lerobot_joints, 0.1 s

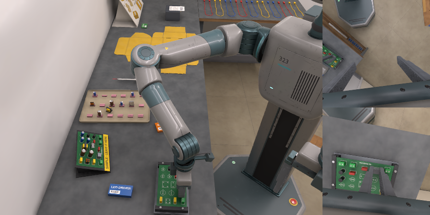R joints 91 28 -112 102 -94 69 -57, 582 -121 44, 0 1 -100, 75 66 0, 18. L joints 115 43 -95 106 111 -97 63, 559 227 362, 0 0 -100, 0 100 0, 128. Torso joints 697. Base. Camera 1044 204 992, -53 -50 -68, -69 73 1
{"right_j1.pos": 91.1, "right_j2.pos": 28.3, "right_j3.pos": -111.7, "right_j4.pos": 102.3, "right_j5.pos": -94.0, "right_j6.pos": 68.7, "right_j7.pos": -57.0, "right_grip.pos": 14, "left_j1.pos": 115.1, "left_j2.pos": 43.2, "left_j3.pos": -94.9, "left_j4.pos": 105.6, "left_j5.pos": 110.8, "left_j6.pos": -96.9, "left_j7.pos": 62.9, "left_grip.pos": 100, "t1.pos": 696.8, "forward.pos": 0.0, "left.pos": 0.0, "turn_left.pos": 0.0}

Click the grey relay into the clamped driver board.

{"right_j1.pos": 91.2, "right_j2.pos": 28.4, "right_j3.pos": -111.6, "right_j4.pos": 102.3, "right_j5.pos": -93.8, "right_j6.pos": 68.9, "right_j7.pos": -57.1, "right_grip.pos": 26, "left_j1.pos": 115.0, "left_j2.pos": 43.2, "left_j3.pos": -94.9, "left_j4.pos": 105.7, "left_j5.pos": 110.8, "left_j6.pos": -96.8, "left_j7.pos": 62.9, "left_grip.pos": 100, "t1.pos": 697.1, "forward.pos": -0.1, "left.pos": -0.1, "turn_left.pos": 0.0}
